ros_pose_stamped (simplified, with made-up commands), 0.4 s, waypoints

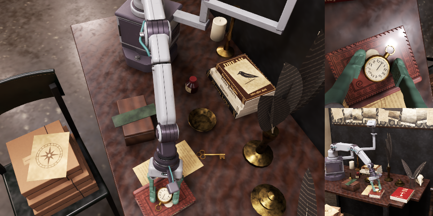R 542 347 55, 38 17 -91, 39 -92 0, 46. Camera 776 460 836, -52 -27 -81, -46 89 0
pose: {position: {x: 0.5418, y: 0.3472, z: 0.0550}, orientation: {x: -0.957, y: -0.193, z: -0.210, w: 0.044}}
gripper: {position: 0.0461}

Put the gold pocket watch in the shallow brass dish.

pose: {position: {x: 0.5390, y: 0.3469, z: 0.0615}, orientation: {x: -0.957, y: -0.193, z: -0.211, w: 0.045}}
gripper: {position: 0.0358}
